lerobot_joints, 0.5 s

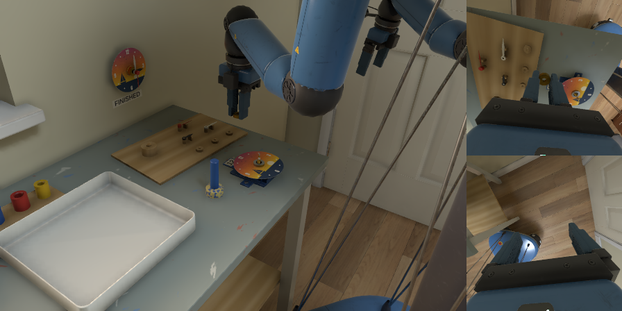R joints 5 13 94 4 -98 151, 546 -240 147, 16 5 -99, 43 -90 3, 94. L joints 2 2 101 0 -103 122, 448 227 104, 0 0 -100, -83 -56 0, 23. Torso joints 750. Base. Camera -411 560 544, 80 -30 -53, -34 -94 2
{"right_j1.pos": 4.6, "right_j2.pos": 12.8, "right_j3.pos": 94.4, "right_j4.pos": 3.6, "right_j5.pos": -98.1, "right_j6.pos": 150.8, "right_grip.pos": 100, "left_j1.pos": 1.8, "left_j2.pos": 1.9, "left_j3.pos": 100.9, "left_j4.pos": 0.0, "left_j5.pos": -102.6, "left_j6.pos": 122.0, "left_grip.pos": 24, "t1.pos": 750.1, "forward.pos": 0.0, "left.pos": 0.0, "turn_left.pos": 0.0}

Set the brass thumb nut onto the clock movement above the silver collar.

{"right_j1.pos": 4.6, "right_j2.pos": 12.8, "right_j3.pos": 94.4, "right_j4.pos": 3.6, "right_j5.pos": -98.1, "right_j6.pos": 150.8, "right_grip.pos": 100, "left_j1.pos": 2.1, "left_j2.pos": -16.5, "left_j3.pos": 118.0, "left_j4.pos": -0.1, "left_j5.pos": -101.7, "left_j6.pos": 158.1, "left_grip.pos": 21, "t1.pos": 750.2, "forward.pos": -0.1, "left.pos": 0.1, "turn_left.pos": 0.0}
